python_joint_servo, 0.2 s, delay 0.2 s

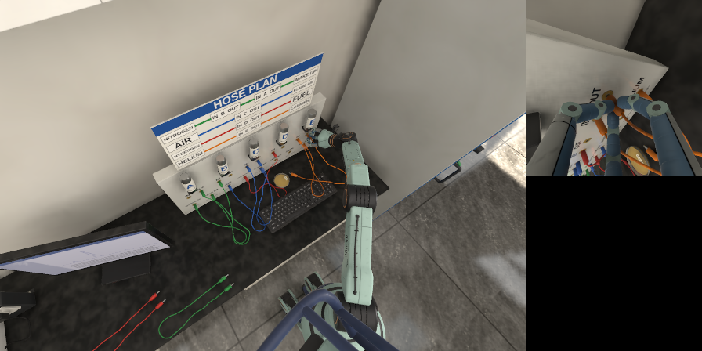R joints 41 60 49 -113 -48 -76, 691 -404 167, 78 16 -61, -63 13 -77, 8, tips 0 -8 142, 13 6 144, -13 6 144. Torso joints 268. Base. Camera 168 242 1216, 39 -26 -89, -53 -85 1
arm.servo_j([0.709, 1.042, 0.851, -1.979, -0.832, -1.322])
arm.gripper.move(0.008)
arm.move_thumb(0.000, -0.008, 0.142)
arm.move_index(0.013, 0.006, 0.144)
arm.move_middle(-0.013, 0.006, 0.144)
torso.move(0.268)
base.move(0.000, 0.000, 0.000)

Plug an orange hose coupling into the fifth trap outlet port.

arm.servo_j([0.728, 0.982, 0.970, -1.927, -0.826, -1.408])
arm.gripper.move(0.010)
arm.move_thumb(0.000, -0.009, 0.141)
arm.move_index(0.014, 0.007, 0.144)
arm.move_middle(-0.013, 0.007, 0.143)
